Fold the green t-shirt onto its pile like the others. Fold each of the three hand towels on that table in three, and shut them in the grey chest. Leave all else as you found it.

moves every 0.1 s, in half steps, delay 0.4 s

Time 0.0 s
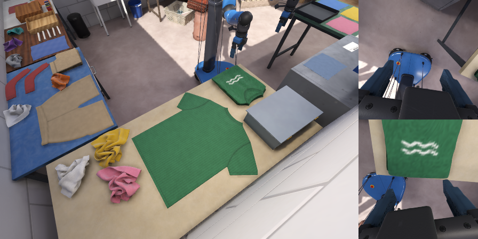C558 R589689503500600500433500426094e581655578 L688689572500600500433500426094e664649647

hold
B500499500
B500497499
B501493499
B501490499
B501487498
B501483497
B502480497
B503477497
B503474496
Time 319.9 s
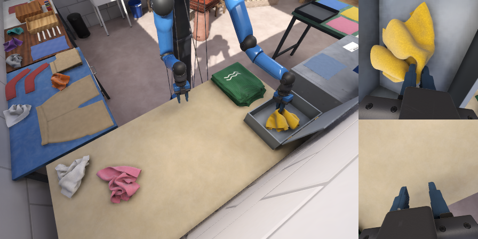C558 R494709416505598480403500476041e468682497 L652728405516595475448530580012e599659486

L487520519506500504500
L487520519506500504500
L487520519508500505500
L489516517506500506500
L491512513504500504500
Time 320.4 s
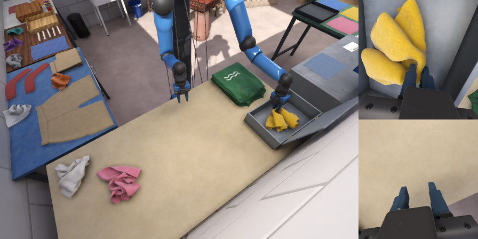C558 R495709416505598480403500476041e468682497 L649733410513597480447524581012e598661487

L495508508504500502500
hold
hold
hold
hold
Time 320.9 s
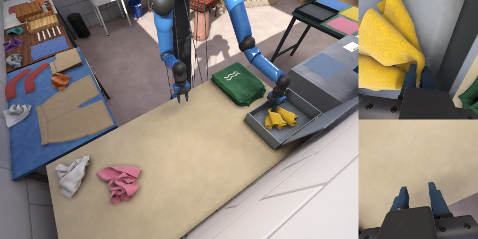C558 R495709415505598480403500476041e468682497 L646737414510598485446518582012e598661488

hold
L498500502500500500510
L498500502500500500513
L498498502
L498496502502500502500
hold
L500496500
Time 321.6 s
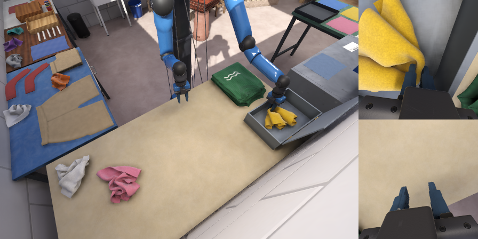C558 R495709416505598480403500476041e468682497 L646738414509599486446517583014e597661488

L500484502
L500470502502498502504
L500454500502496502500
L500444498502492502507
L500450500500482502500
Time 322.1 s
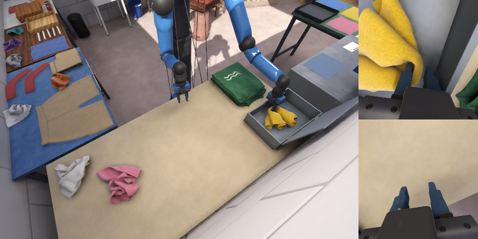C558 R495709415505598480403500476041e468682497 L646737415509599487446516583025e597661488

L502460500496472504504
L504466500496468504500
L504468498496466504500
L504472496496466504500
L506474498496466504505
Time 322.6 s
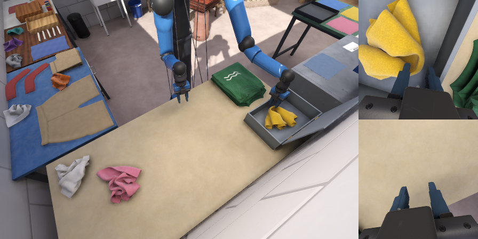C558 R494709416505598480403500476041e468682497 L646724415508599488437514577035e597662489

L508476497496466504500
L508476497496466504500
L508478497494466502500
L506478498494466502505
L506478498496466504500
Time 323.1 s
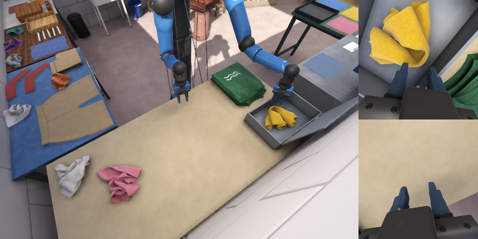C558 R495709416505598480403500476041e468682497 L647717414508599487417514555040e597661488

L508478497496466504500
L508480497496466504500
L506478498496466506504
L508478495494466506500
L508478495494466504500
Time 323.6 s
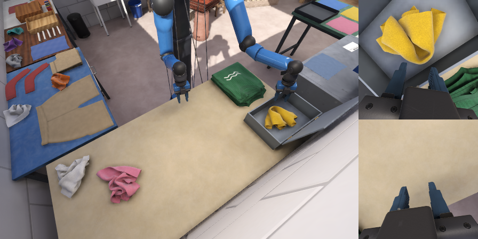C558 R494709416505598480403500476041e468682497 L649710413510598485403513521045e599660488

L508478497494466504500
L508480497496466504504
L508482495496466504500
L508482495494466504500
L510482495494466504500
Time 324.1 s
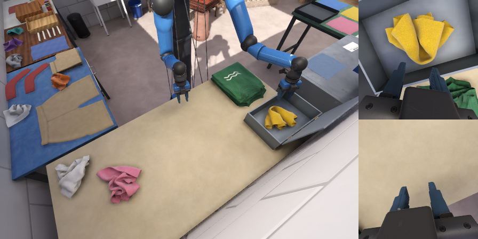C558 R495709416505598480403500476041e468682497 L651705412510598484401508491049e600659487

L510482495496468504503
L506486498496474504500
L504490498496480504500
hold
L500498500500498500500
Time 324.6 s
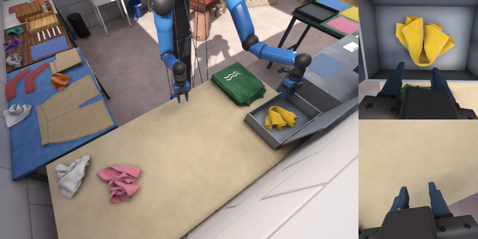C558 R494709416505598480403500476041e468682497 L654699411511598483410502456056e602657485

hold
hold
R500504500 L500504500
R500516500e500516500 L500516500e500516500
R500530500e500534500 L500530502e500534500
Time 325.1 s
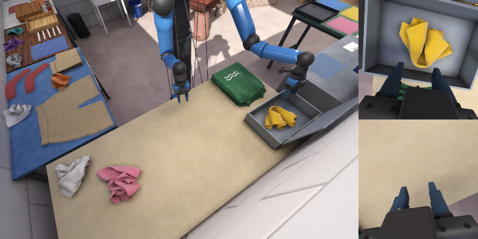C558 R495709416505598480403500476041e468682497 L654698411511598482416500445056e602656485

R500544500e500542502 L500544500e500544500
R500552500e498540504 L500552500e498544500
R500546500e498540502 L500546500e500542500
R500542500e500540500 L500542500e500540500
R500538500e500540500 L500538500e500540500
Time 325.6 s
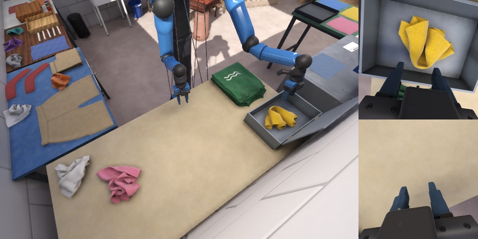C558 R494714416505598480403500476041e468685497 L654703411511598482416500446056e602660485

R500536502e500540500 L500536500e500540500
R500532500e502542498 L500530500e500540498
R500522500e502536494 L500520500e500532498
hold
hold
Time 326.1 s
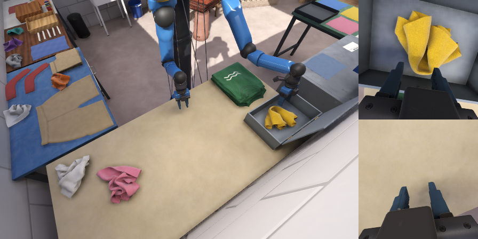C558 R495726416505598480403500476041e468696498 L654715411511598482416500446056e602671485

hold
R498500502
hold
L502502498
L508506495498500498500
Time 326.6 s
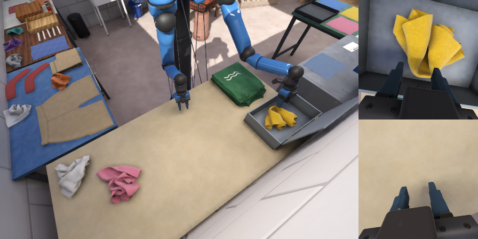C558 R495730415505598480403500476041e468703497 L654719410511598482416500446056e602677485

L515512489496500496503
R500500500 L521518484494500496500
L523522482494500496506
L521524484494498494500
L517526485494498494500
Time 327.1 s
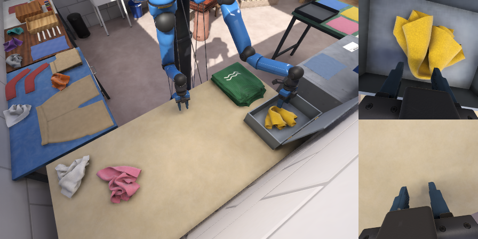C558 R494730416505598480403500476041e468703497 L656720409512597481416500446056e603677484

L513528487496500496500
L509530487496500498500
L507532489
L507532491498500498500
L506534494
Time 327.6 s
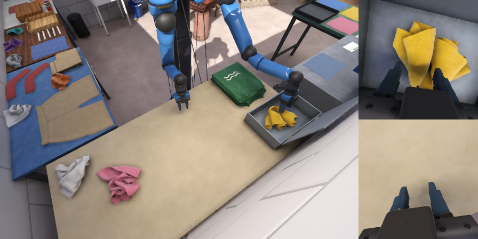C558 R495730416505598480403500476041e468703497 L661727405516596476416500445062e604675483

L502532496
L502524496
L502514498
L500508500
hold
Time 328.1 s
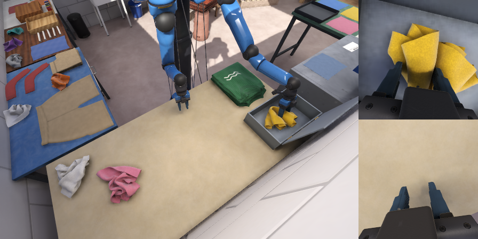C558 R495730416505598480403500476041e468703497 L663736403517595475416500445062e606673482

hold
hold
hold
L500502502
hold
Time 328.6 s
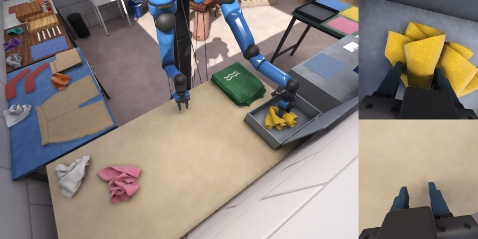C558 R494730416505598480403500476041e468703497 L663738402517595474416500445062e606671481

L500502502500500500490
L502502502500500500490
L504500504500500500490
L504498504
L504498504
L504498504502500498490
L504498502500500498490
L500498500500500500490
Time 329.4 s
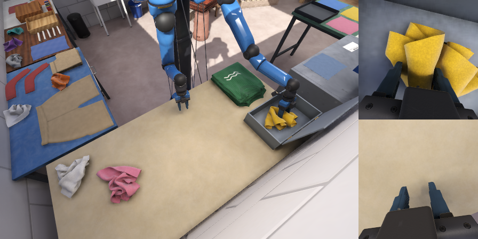C558 R494730416505598480403500476041e468703497 L663738402517595474416499445057e606672481

L500498500500500500490
L500498500500500500490
L500500502500500500490
L500500500500500500490
L500500500500500500490
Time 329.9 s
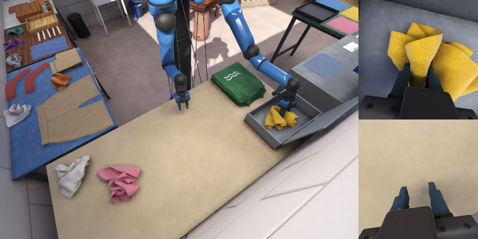C558 R495730416505598480403500476041e468703497 L664738403517595474416500445032e606672482

L500500500500500500491
L500500500500500500491
L500500500500500500492
L500500500500500500492
L500500500500500500492
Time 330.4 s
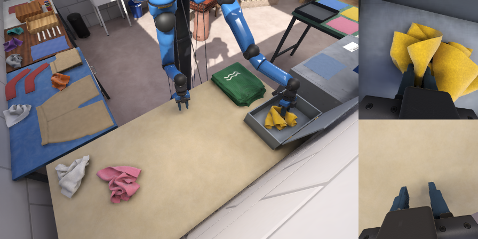C558 R495730416505598480403500476041e468703497 L664738403517595474416500445016e606672482

hold
L500500502500500500493
L500500502500500500493
L500500500500500500494
hold
hold
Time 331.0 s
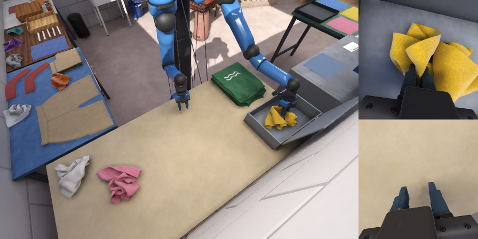C558 R495730416505598480403500476041e468703497 L664738403517595474416500445013e606672482

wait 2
L498490504500496502500
L501478510500490504500
L503468514500486506500
L501462516500484506500
L501464518501478508500
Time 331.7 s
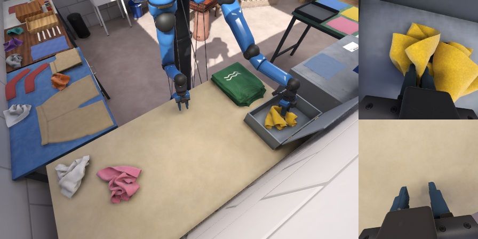C558 R495730416505598480403500476041e468703497 L664737403517595474417500445013e606672482

L502470520501474510500
L502472520501470510500
L502474520501466510500
L504476522501466510500
L504478522501466510500
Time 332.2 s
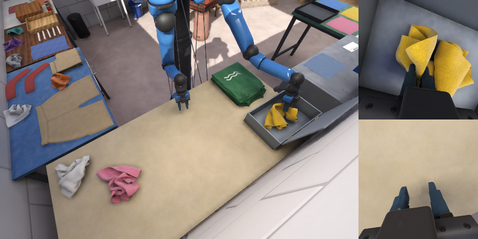C558 R494730416505598480403500476041e468703497 L665728408515596477428495431012e607674484

L502484520499466510500
L502490520499466510500
L502496520501464508500
L504498520501464508500
L502502520503466508500
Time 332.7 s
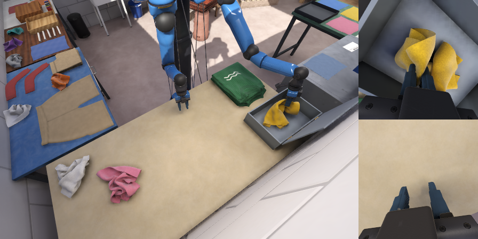C558 R495730416505598480403500476041e468703497 L665722413512598482454489412012e608675485

L502504520503466508500
L502506520501464508500
L504508520501466508500
L503508516500472506500
L501506510500480504500
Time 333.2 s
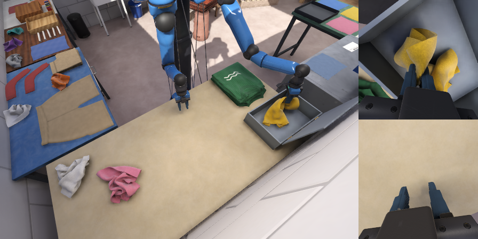C558 R495730416505598480403500476041e468703497 L666722419510599486486488402012e608675487

L500504506500488502500
hold
hold
hold
L500490498500498502500
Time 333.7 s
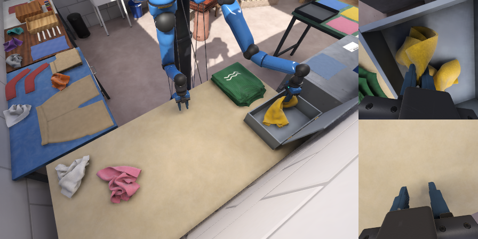C558 R495730416505598480403500476041e468703497 L666724422508599488508488401012e609676488

L502478494500494502500
L503464492502492502500
L501454490502490504500
L501450488502488504500
L501452488502488504500
L499452488500490502500
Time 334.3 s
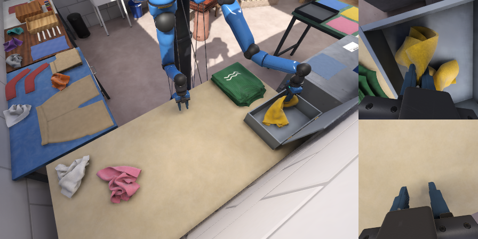C558 R495730416505598480403500476041e468703497 L667722422507599489511488401012e609675487

L499452486498490500500
L497452486498490500500
L495450484498490500500
L493452485498490500500
L493454485498490500500
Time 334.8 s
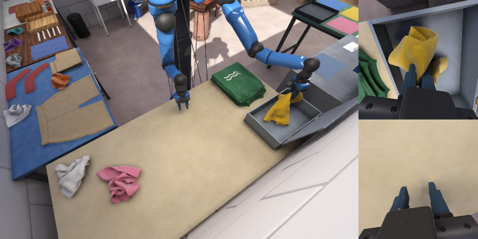C558 R495730416505598480403500476041e468703497 L667708418506599491521490403012e612668482

L493464486498492500500
L495474490498494500500
L498484496498496500500
hold
L498500500
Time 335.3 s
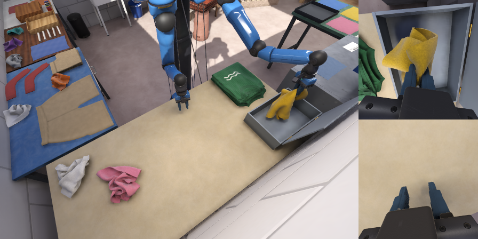C558 R495730416505598480403500476041e468703497 L665695414507599489529488405012e613663478

hold
hold
R500494500e500494500 L500494500e498496500
R500480500e500480500 L500480500e498482500
R500466500e500466500 L500464502e500468500
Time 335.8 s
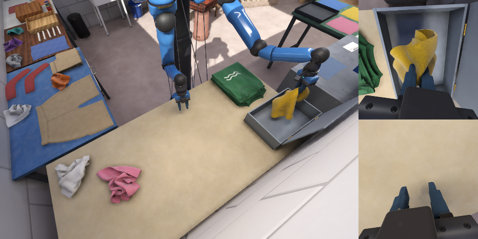C558 R495730416505598480403500476041e468703497 L665693413507599489531487406012e613662478

R498454502e500460498 L500452502e500460500
R498448502e502460496 L500448502e500456498
R500454500e502460498 L500452500e500458498
R500460500e500460500 L500460500e498460500
R500460500e500460500 L500462500e498462500
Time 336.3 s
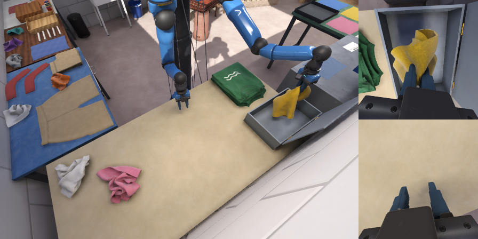C558 R495726415505598480403500476041e468699497 L665689413507599489531487406012e613658478

R500460500e500460500 L500460500e498460500
R500460500e500460500 L500458500e498460500
R500460500e500460500 L500458500e498460500
R500466500e498460502 L498464500e498464500
R500478500e498462506 L498476500e496470502
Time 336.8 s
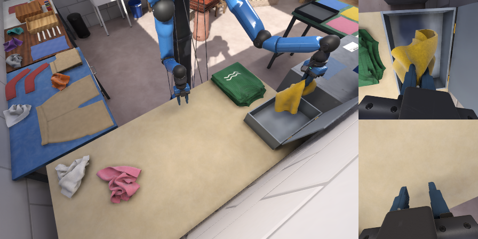C558 R495712416505598480403500476041e468686497 L665675413507599489531487406012e613644478

hold
hold
hold
hold
hold
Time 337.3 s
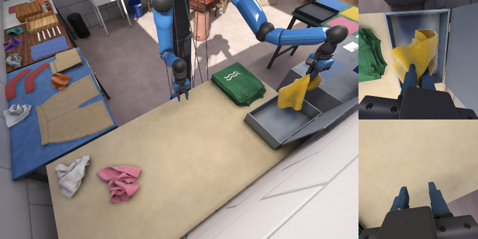C558 R495704415505598480403500476041e468676497 L665666413507599489531487406012e613636478

hold
hold
hold
hold
hold
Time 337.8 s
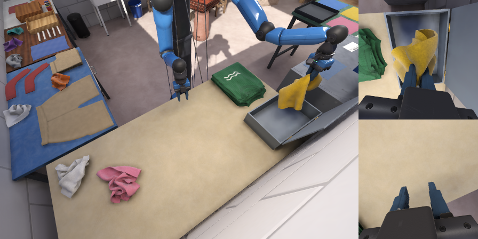C558 R495704415505598480403500476041e468677497 L665667413507599489531487406012e613636478

hold
hold
hold
L487496493498498498500
L471494482496498496500
L452494474496500496500
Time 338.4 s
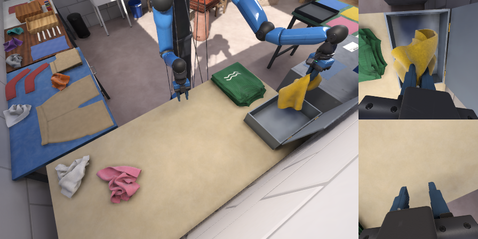C558 R495704415505598480403500476041e468677497 L665667413507599489531487406012e613636478

R498498500 L439492466494500496500
L433494463492498497500
L433494463492500495500
L433494465492500495500
L433494467492500497500
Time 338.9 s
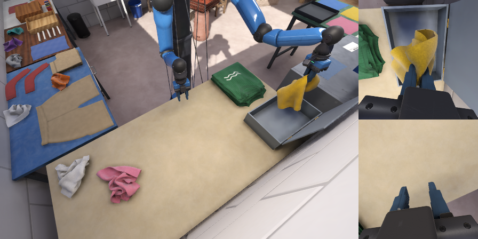C558 R495704416505598480403500476041e468677497 L659666410509599486530484406012e609638477

L435498467492500497500
L433498467494500494500
L431498469496500496500
L432498471
L432500471
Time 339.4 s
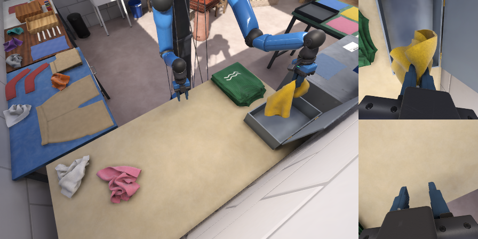C558 R495704415505598480403500476041e468677497 L639665399514597479530476408012e596644474

L430502471500500502500
L430504473502500504500
L428504475502500504500
L428502475502500502500
L428504477502500502500
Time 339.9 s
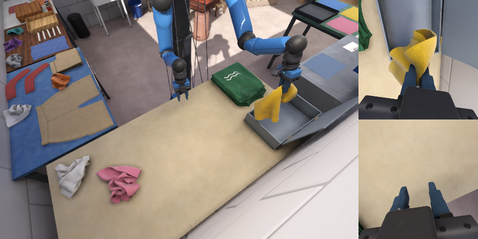C558 R494704415505598480403500476041e468677497 L620665390516596477529473408012e586645470

L426506478502500504500
L426508480504500504500
L428506479
L428506479502498502500
L429508483504498504500
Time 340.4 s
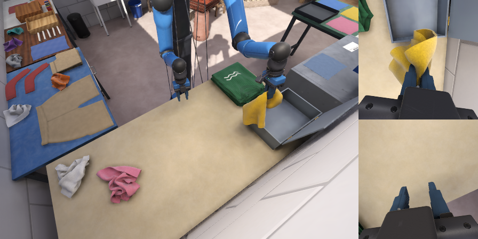C558 R494704415505598480403500476041e468677497 L600666383513597480529477407012e577642466

L429510485504500504500
L429510483
L429510485
L427512486
L425516486498498500500
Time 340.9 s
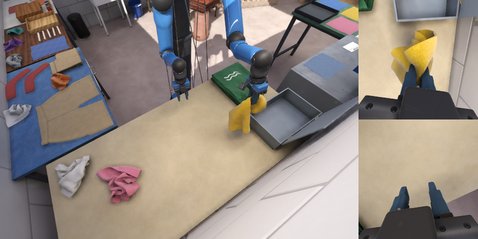C558 R494704415505598480403500476041e468677497 L580669378511598484530481407012e568638462

L423522486
L421526488498498500500
L423526490
L425528494498498500500
L432534497498496500500
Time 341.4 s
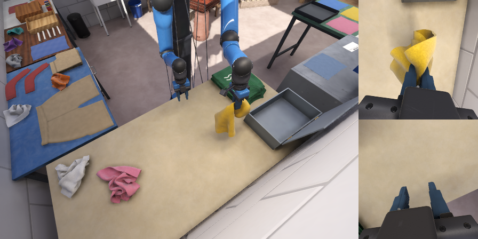C558 R494704415505598480403500476041e468677497 L560673374511598484531481407012e558635460

L438536503
L448538508498498502500
L455544515500496502500
L460554523504494506500
L466560527505492508500
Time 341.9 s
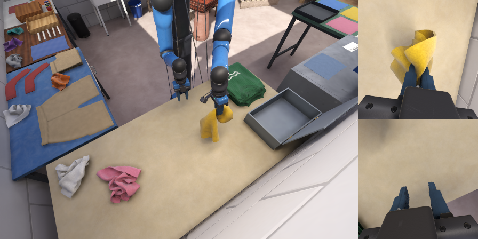C558 R494704415505598480403500476041e468677497 L539682372512598483532480408012e547631460

L478564526507492508500
L494562523506494506500
L516556527506494506500
L535554535506496506500
L547550541506496506500
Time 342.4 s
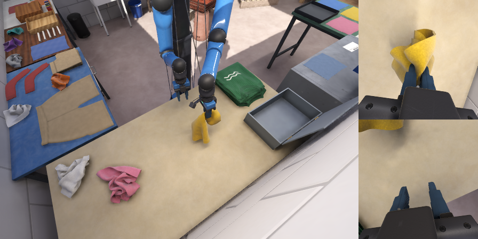C558 R494704415505598480403500476041e468677497 L529694376509599486537483408012e544633462

L553548544506496504500
L551548542506496504500
L547546539504496504500
L547544537504496502500
L549544536504496502500
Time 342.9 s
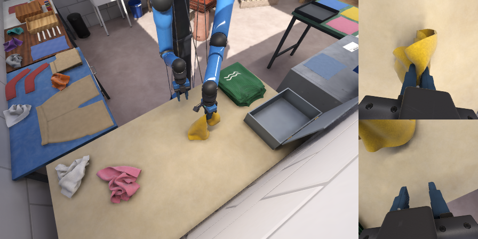C558 R494704415505598480403500476041e468677497 L536712386505600492542491409012e550646469

L551542536504496502500
L551540538504496502500
L553536538
L553536540502496502500
L553534540504496502500
